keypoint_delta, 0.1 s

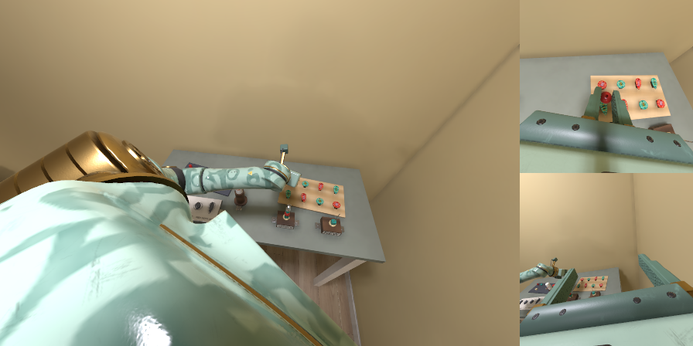R 435 241 -40, 7 7 99, 100 -1 -7, 110. L 112 518 434, 35 69 64, 87 0 -49, 19. Base. Head 45 50. Camera 684, 0 77 64, 100 0 0

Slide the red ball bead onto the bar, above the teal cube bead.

R500500500500499499500499500 L536500469499499498535500483 B500500500 E499500
